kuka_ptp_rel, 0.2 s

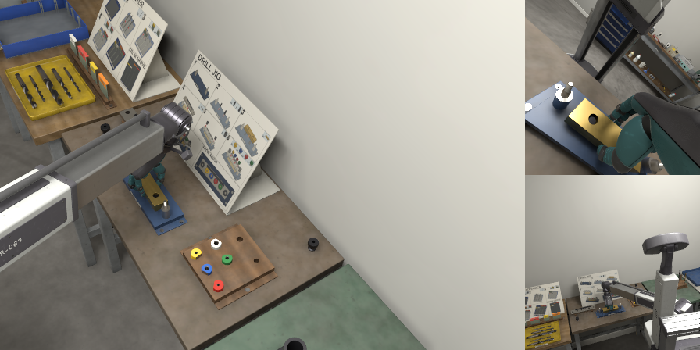R joints -35 78 275 17 -107 -152, 558 410 42, 6 5 -100, -99 -13 -7, 36, tips 17 20 122, 25 71 123, 7 72 123, -8 28 64, -17 31 56. Torso joints 704. Base. Camera 361 -523 1093, 36 59 -72, 89 -44 9

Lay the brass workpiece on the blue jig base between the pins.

PTP_REL {A1 0.06, A2 -0.23, A3 0.6, A4 -0.05, A5 0.20, A6 -0.13}
GRIP(21.4)
